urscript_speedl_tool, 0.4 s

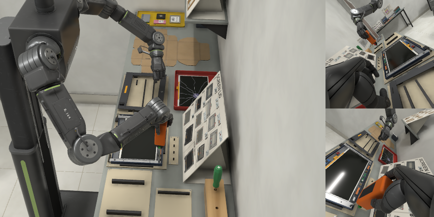R 8 1141 1252, -2 100 -1, 24 1 97, 36, tips 11 20 104, 16 69 107, 4 69 106, -12 70 103, -23 68 92. L -14 1219 1669, -1 97 -26, -13 26 96, 17, tips 14 -19 90, 14 -61 92, 6 -36 63, -8 -34 55, -18 -33 50. Base. Camera 1340, 1 64 77, 100 -2 0

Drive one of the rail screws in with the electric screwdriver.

speedl(in_tool([0.001, -0.002, -0.010, 0.01, 0.00, -0.39]), a=5) # right
rq_move(188) # right
set_thumb([0.006, -0.003, 0.002]) # right
set_index([-0.001, -0.004, -0.002]) # right
set_middle([0.000, 0.000, 0.000]) # right
set_ring([0.000, -0.003, -0.001]) # right
set_little([0.000, 0.000, 0.000]) # right
speedl(in_tool([0.000, 0.000, 0.000, 0.00, 0.00, 0.00]), a=5) # left
rq_move(199) # left
set_thumb([0.000, 0.000, 0.000]) # left
set_index([0.000, 0.000, 0.000]) # left
set_middle([0.000, 0.000, 0.000]) # left
set_ring([0.000, 0.000, 0.000]) # left
set_little([0.000, 0.000, 0.000]) # left
set_base([0.000, 0.000, 0.000])
